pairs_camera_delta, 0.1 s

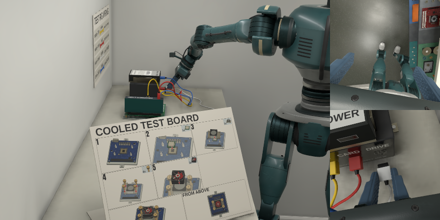R 25 -119 2284, -58 76 29, 3 -34 94, 23. L 596 -85 1303, -3 94 33, -93 -15 34, 110. Base. Camera 678, 3 -94 -33

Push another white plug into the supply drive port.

R: position x=-2 y=+0 z=+0 rotation rx=+0.0 ry=+0.4 rz=+0.1 grip=-23 | base forward=+0 left=+0 turn_left=+0.0
